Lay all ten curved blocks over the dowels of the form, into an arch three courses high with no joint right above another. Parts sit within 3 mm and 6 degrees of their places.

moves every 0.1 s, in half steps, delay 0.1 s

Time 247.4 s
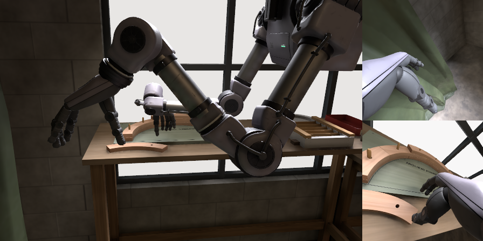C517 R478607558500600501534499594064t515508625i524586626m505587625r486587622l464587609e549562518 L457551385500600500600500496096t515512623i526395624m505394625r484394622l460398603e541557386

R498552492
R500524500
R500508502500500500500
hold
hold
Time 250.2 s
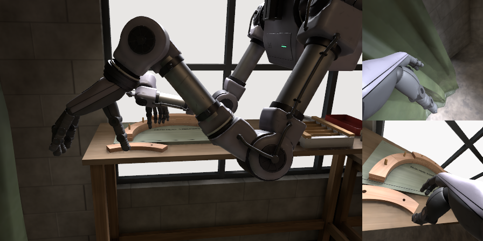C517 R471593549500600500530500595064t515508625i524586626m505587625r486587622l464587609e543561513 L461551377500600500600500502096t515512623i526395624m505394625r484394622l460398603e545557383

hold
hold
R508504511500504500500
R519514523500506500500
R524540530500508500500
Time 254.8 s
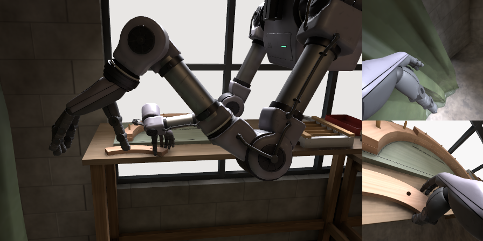C517 R478623546500600500536500593065t515507624i524586626m505587626r486587622l464587609e548563511 L461551377500600500600500502096t515512623i526395624m505394625r484394622l460398603e544557383

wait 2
R500498500
R500486500
R496472501
R476462505500490500500
R452462507500478500500
R429476512500468500500
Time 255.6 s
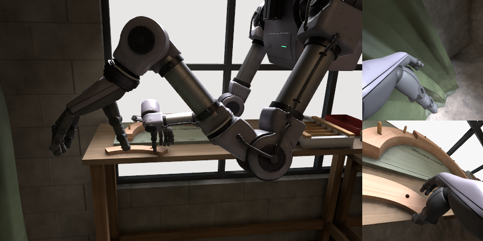C517 R476618546500600500533500594064t515507625i524586626m505586626r486587622l464587609e548563511 L461551377500600500600500502096t515512623i526395624m505394625r484394622l460398603e544557383

R415492514500464500500
R413498515500462500500
R419500514500464502500
R439500510500472502500
R457500508500480502500
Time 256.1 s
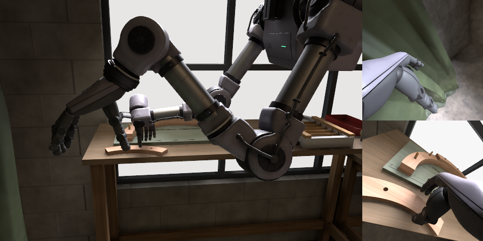C517 R455615550501600500503500600064t515507625i524586626m505586626r486587622l464587609e535556514 L461551377500600500600500502096t515512623i526395624m505394625r484394622l460398603e545557383

R476500505
R492502502500496500500
hold
hold
hold
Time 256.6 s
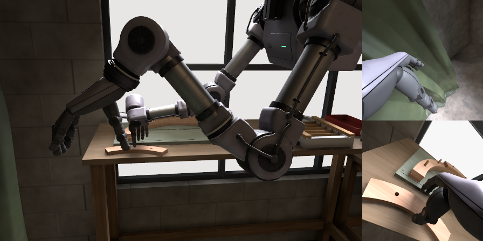C517 R449615551500600500493500600064t515507625i524586626m505586626r486587622l464587609e531554515 L461551377500600500600500502096t515512623i526395624m505394625r484394622l460398603e544557383

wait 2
R501508504500504500500t500497500i500503500m500503500r500503500l499503500
R501518506500506500500t500501500i500499500m500498500r500499500l500499500
R501528506t500505500i500496500m500494500r501494500l501494500
R501534504500504500500t500509500i499491500m500490500r501490500l502491500
R500532502t500511500i499490500m500489500r501489500l502493499
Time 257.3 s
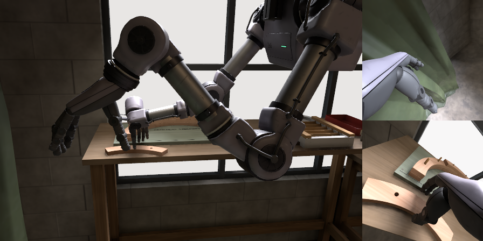C517 R450619552500600500496500600062t515508625i524586626m505585626r486585622l464584610e530553515 L461551377500600500600500502096t515512623i526395624m505394625r484394622l460398603e544557383

R498524500t500509500i499494500m500495500r500495500l500498499
R500514500t500497500i500496500m500496500r500496500l501497500
R502506500t501505499i500496499m500497499r500496500l501495500
Rt502522496i499488498m500493498r500494500l501494500
Rt503539489i499481495m500490497
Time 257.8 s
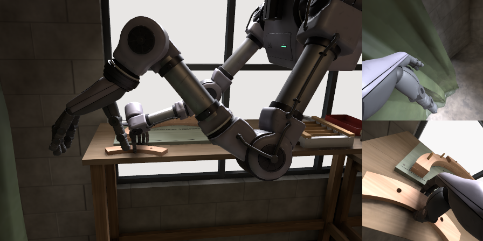C517 R450624552500600500498500600047t515514625i523576626m505576626r487575622l466576610e527551516 L461551377500600500600500502096t515512623i526395624m505394625r484394622l460398603e544557383

Rt503540487i498480495m500490497r500494498
Rt503537488m500488497r501493498l500498500
Rt503532491i499482496m500489497r500494498l501497500
Rt502526494i499485497m500490498r500495499
R500498500t501519496i499489498m500493498r500497499
R500484500t501513498i499492499m500494499r500498500
R500464500t500509499i500494500m500496500
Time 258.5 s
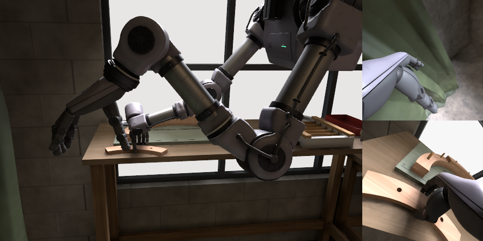C517 R450624552500600500498500600044t515516624i523575625m505575625r487574622l467569609e528551516 L461551377500600500600500502096t515512623i526395624m505394625r484394622l460398603e544557383

R498434500t500508499i500495499
R498408502t501511499m500496499
R496390509500494500500
R494388522500486500500t501515498i500493499m500496499r500498499
R487416561500462500500t501519497i499492499m500495499r500497499
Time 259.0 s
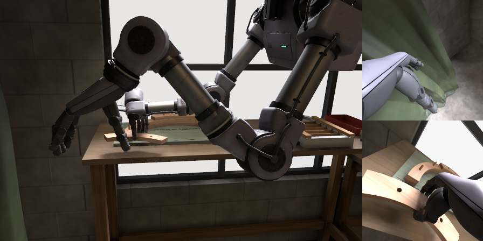C517 R449606552500600500496500600045t515515625i523575625m505574626r487573622l467569609e532554516 L461551377500600500600500502096t515512623i526395624m505394625r484394622l460398603e544557383

R480450599500436500500t501520497i499491499m500494499
R479480622500422500500r500498500
R477492623500420500500t501518497
R475498625500420500500t500516497i499492498
R477504623500422500500t500514498i500492499m500495499
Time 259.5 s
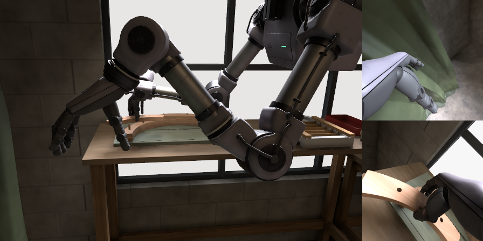C517 R445593577501600500445500583044t515516625i523575626m505575626r487574622l467569609e538555537 L461551377500600500600500502096t515512623i526395624m505394625r484394622l460398603e544557383

R477514614500426502500t500513498i500493499
R480522599498436502500
R489530567498460502500t501513498
R494530532500484502500i500494499
R500524508500494502500t501512498
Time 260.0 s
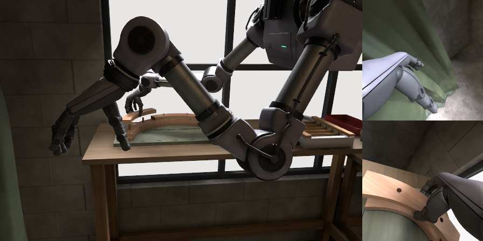C517 R440597603501600500408501538045t515515625i523575626m505575626r487574622l467569609e535544559 L461551377500600500600500502096t515512623i526395624m505394625r484394622l460398603e545557383

Rt501513498
Rt501514498i500493499
R500500500500502500500t501516498
Ri500492499
hold
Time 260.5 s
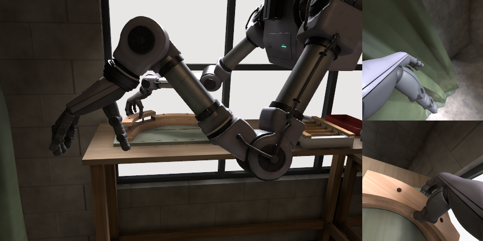C517 R440600604500600500407500536045t515515624i523575626m505575626r487573622l467569609e535543559 L461551377500600500600500502096t515512623i526395624m505394625r484394622l460398603e544557383

hold
R498502500t500514498i500493499
R496506499502496498500
R495508497t500513498i500494499
R498508498502498500500
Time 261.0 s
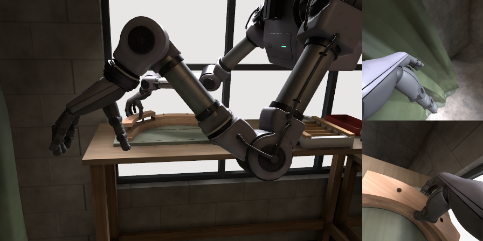C517 R440601604501600501406500535044t515515624i523575626m505575626r487573622l467569609e534543558 L461551377500600500600500502096t515512623i526395624m505394625r484394622l460398603e544557383

R500510500t501512498
R500512500
R500512500t501514498
R500510500t501516498i500493499m500495498
hold
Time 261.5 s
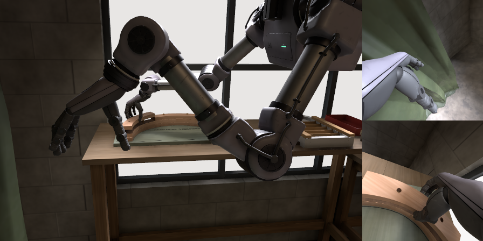C517 R439604604501600502406500535045t515515624i523575626m505575626r487573622l467569609e532543557 L461551377500600500600500502096t515512623i526395624m505394625r484394622l460398603e544557383

hold
Ri500492499
hold
R500502500
R500510500
R500520500t500509499i500495499m500497499r500498500
R500524500t500502500i500499500m500499500r500499500
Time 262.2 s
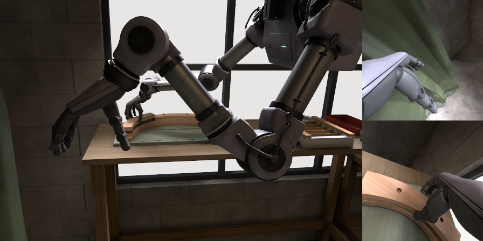C517 R439606604501600501406500535044t515515624i523575626m505575625r487574622l467569609e532543556 L461551377500600500600500502096t515512623i526395624m505394625r484394622l460398603e544557383

R500520500t500499500i500501500m500501500r500501500l500501500
hold
Rt500499500i500501500m500501500r500501500l500502500
Ri500501500m500501500r500502500
Rt500496500i500504500m500504500r500504500l499504500
Rt500494500i501508500m500508500r499509500l498510500
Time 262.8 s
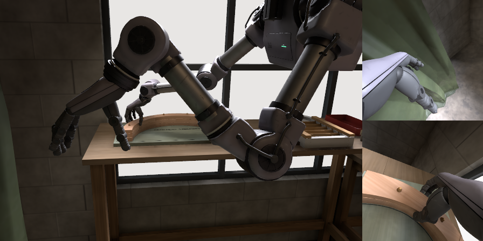C517 R439610604501600501406500535049t515513625i523577626m505576626r487575622l467571609e530542555 L461551377500600500600500502096t515512623i526395624m505394625r484394622l460398603e544557383

Rt500496500m500506500l497512500
Rt500499500i500503500
R500496500i500501500m500502500r500502500l499505500
R500484500t500497500i500504500m500505500r500505500l499505500
R500464500t500493500i501508500m500508500r499508500l499505500
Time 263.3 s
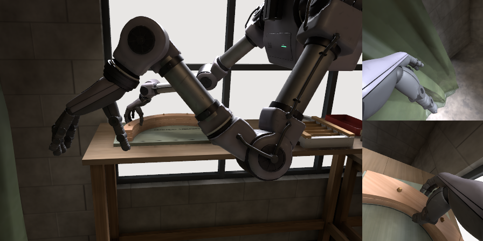C517 R439609603501600501406500535060t515509625i524584626m505584626r486584622l464584609e530542555 L461551377500600500600500502096t515512623i526395624m505394625r484394622l460398603e544557383

R503440493t500491500i501509500m500509500r499509500l499505499
R504424479l499505498
R507420452
R510422425
R515428408
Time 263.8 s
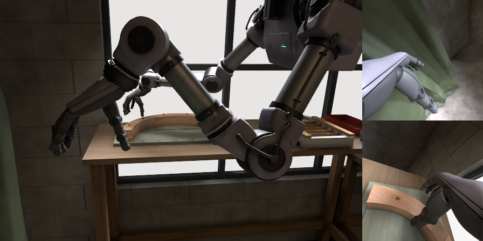C517 R440594599500600502406500535079t514500625i525594626m505594626r485594622l463590609e538546558 L461551377500600500600500502096t515512623i526395624m505394625r484394622l460398603e544557383

R514438406
R514448412
R512460424
R508470446
R503480465
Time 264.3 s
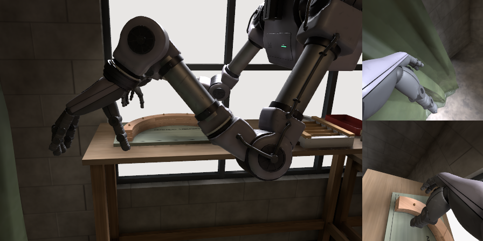C517 R444578576500600502406500535080t514499625i525594626m505594626r485594622l463590609e543553552 L461551377500600500600500502096t515512623i526395624m505394625r484394622l460398603e544557383

R501492484
R501498494
hold
hold
hold
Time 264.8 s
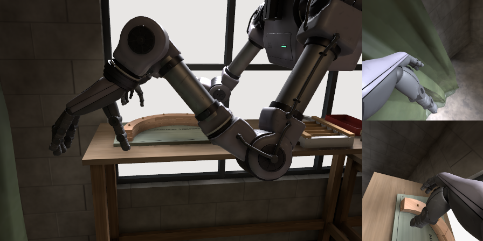C517 R444576571501600502406500535080t514499625i525594626m505594626r485594622l463590609e542554549 L461551377500600500600500502096t515512623i526395624m505394625r484394622l460398603e544557383

hold
hold
hold
hold
hold
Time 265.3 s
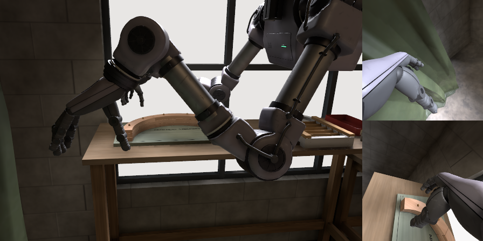C517 R444576571501600501406500535080t514499625i525594626m505594626r485594622l463590609e542554549 L461551377500600500600500502096t515512623i526395624m505394625r484394622l460398603e544557383

done
